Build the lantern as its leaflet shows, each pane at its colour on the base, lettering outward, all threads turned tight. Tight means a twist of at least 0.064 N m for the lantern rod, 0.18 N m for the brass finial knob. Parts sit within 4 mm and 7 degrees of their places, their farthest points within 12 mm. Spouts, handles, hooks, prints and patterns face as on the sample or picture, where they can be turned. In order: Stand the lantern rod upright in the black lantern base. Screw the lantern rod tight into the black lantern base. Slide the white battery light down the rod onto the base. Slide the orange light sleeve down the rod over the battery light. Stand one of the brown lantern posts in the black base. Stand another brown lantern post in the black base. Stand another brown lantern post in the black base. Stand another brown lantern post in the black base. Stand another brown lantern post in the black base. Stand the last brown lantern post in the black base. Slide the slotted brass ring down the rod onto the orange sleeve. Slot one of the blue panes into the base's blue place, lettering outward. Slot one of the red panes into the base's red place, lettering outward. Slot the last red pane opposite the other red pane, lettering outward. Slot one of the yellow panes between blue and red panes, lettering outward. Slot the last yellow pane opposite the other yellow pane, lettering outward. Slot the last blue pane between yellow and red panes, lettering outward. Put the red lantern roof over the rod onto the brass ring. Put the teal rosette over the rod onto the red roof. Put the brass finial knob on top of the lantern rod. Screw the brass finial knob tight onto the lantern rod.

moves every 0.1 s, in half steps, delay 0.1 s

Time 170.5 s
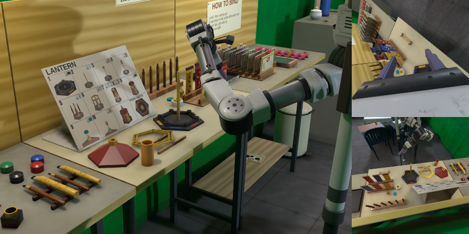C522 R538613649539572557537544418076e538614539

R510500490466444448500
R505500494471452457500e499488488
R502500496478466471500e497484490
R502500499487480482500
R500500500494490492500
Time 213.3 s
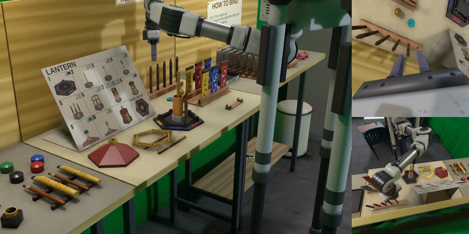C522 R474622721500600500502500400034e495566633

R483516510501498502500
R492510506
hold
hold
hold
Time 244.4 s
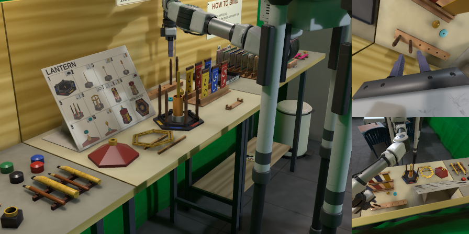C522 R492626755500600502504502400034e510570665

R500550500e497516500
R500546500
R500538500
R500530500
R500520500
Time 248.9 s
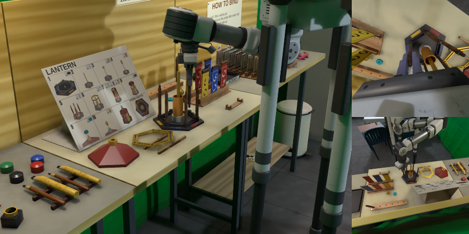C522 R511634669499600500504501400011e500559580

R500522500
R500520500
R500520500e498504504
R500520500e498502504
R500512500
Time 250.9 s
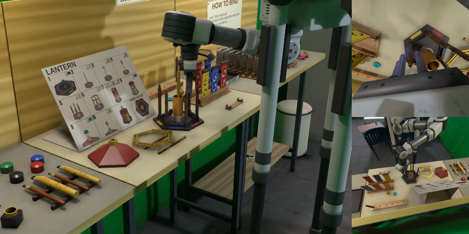C522 R510641669499600501504501400026e499562581

hold
R500484500
R500466500
R500452500
R498444501
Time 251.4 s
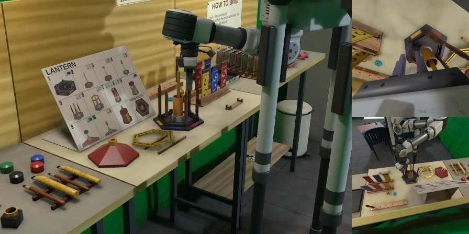C522 R511636669499600501504501400026e500560581

R498440511
R498440527499504498508e501470522
R494450559499510498500
R489464588500514500500
R487478607500516500500
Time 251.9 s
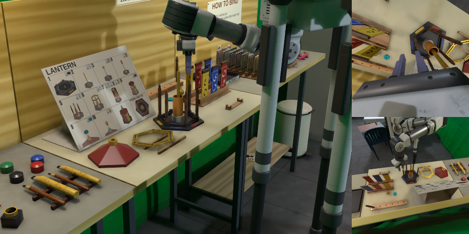C522 R510622677500600500499500400033e500554585

R487488610500518500500e481502609
R487494610500518500500e487504607
R487496610501518502500e493508605
R487500610501516502500e499514606
R487502610501516502500e504518606
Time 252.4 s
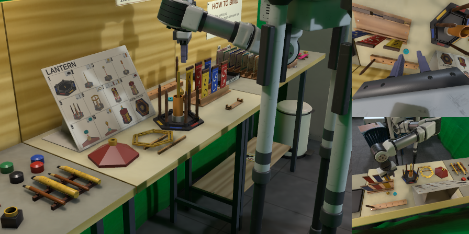C522 R506619706500600500483500401034e495555613

R485504611501518502500e511522604
R485506611501518502500e518522604
R487510610501518502500e524524606
R487510610501518502500e532528606
R484512609501516502500e542528606
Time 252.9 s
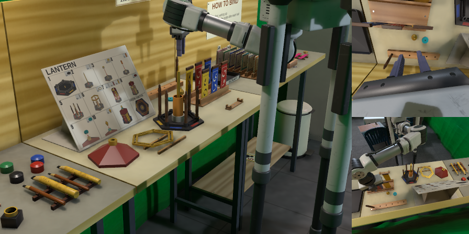C522 R503620735500600500468500405034e499561641

R484514606502516499500e551530605
R487514592501514502500e553526595
R490516577501512502500e554524582
R490514557501510502500
R493512540501506502500
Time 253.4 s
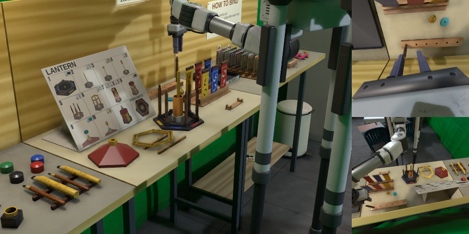C522 R500623760501600501455501410034e515569671

R493512528501504502500
R494510519
R497508510501502502500
hold
hold
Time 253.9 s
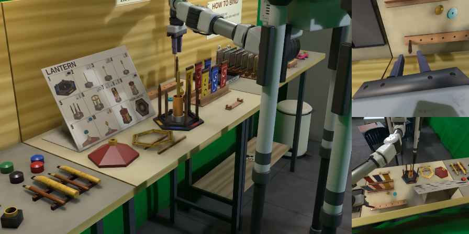C522 R500625765500600501453501412034e519571676

hold
hold
R498514501
R498532501
R501546502
R501548502
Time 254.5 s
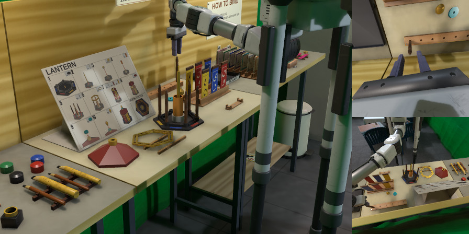C522 R499629765500600501453501412034e518574676

R500544500
R499538498
R500530500
R500520500
R500510500
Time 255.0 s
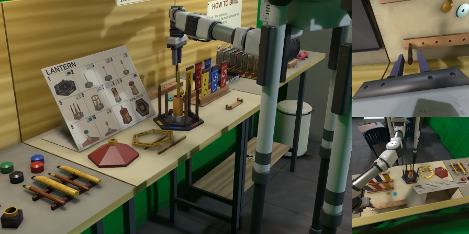C522 R499639765500600501454501411034e518579675

hold
hold
hold
R500498500502500499466
hold
hold
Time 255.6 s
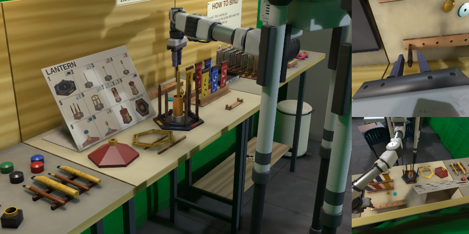C522 R499640765500600502453501411034e517579675

R501502502
hold
hold
hold
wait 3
R500486500e501486502
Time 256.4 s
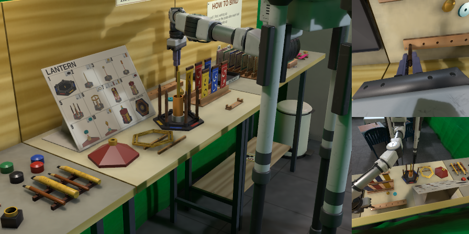C522 R499640765500600502454502411011e517579675

R499472498
R499460486
R498460467
R495468436
R493480410e432470406
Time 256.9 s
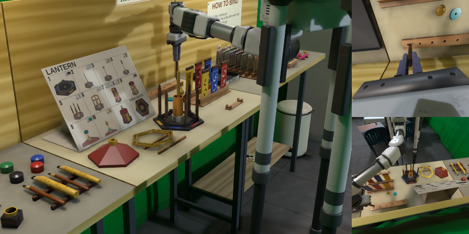C522 R499632760500600502453502412011e514575671

R492490396e435470396
R493492393
R493496393
R493496393
R493498393e471482402
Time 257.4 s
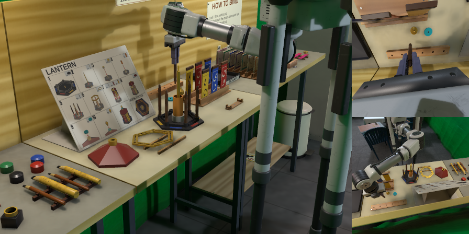C522 R497630734499600502453502411011e499568644

R493498393e479482401
R493498393497500500500e485484399
R493500393e490488400
R493502393e496490398
R494502395e502494396
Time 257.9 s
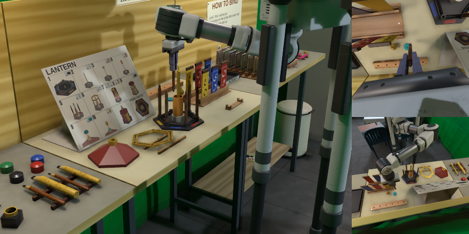C522 R495630703499600501453500412011e493563612

R492504396e509492398
R492504399
R493506410
R495508426
R498508447
